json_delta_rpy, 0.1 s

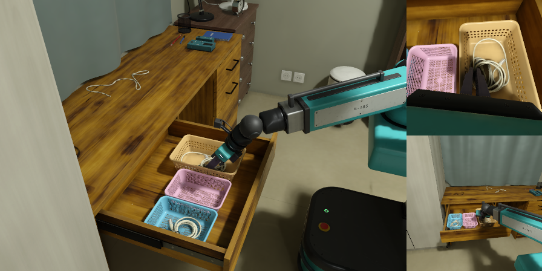R 658 287 33, 55 0 -84, -17 -98 -11, 9. Camera 317 1175 878, 30 -75 -59, -93 -36 -1

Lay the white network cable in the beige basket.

{"arm": {"grip": 0.18}}
